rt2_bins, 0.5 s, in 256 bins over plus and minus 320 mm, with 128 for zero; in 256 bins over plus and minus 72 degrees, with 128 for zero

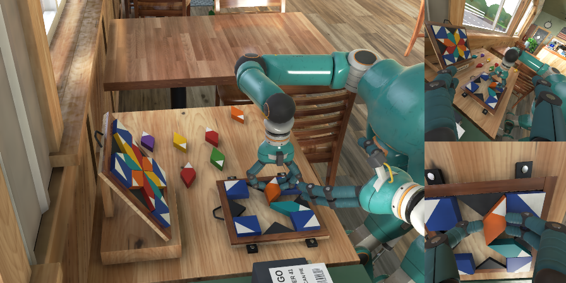R 460 -33 27, 0 1 -100, -98 20 0, 33, tips 0 -27 130, 12 23 131, -12 23 131. L 490 251 298, 20 -96 -21, -90 -26 35, 126, tips 0 75 145, 12 -74 147, -12 -74 147. Base. Camera 925 829 801, -27 -79 -55, -95 32 1

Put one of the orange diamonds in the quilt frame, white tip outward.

0 128 127 128 128 128 128 188 128 125 129 128 130 129 128 130 129 128 128 128 128 128 128 0 128 128 128 128 128 128 128 128 128 128 128 128
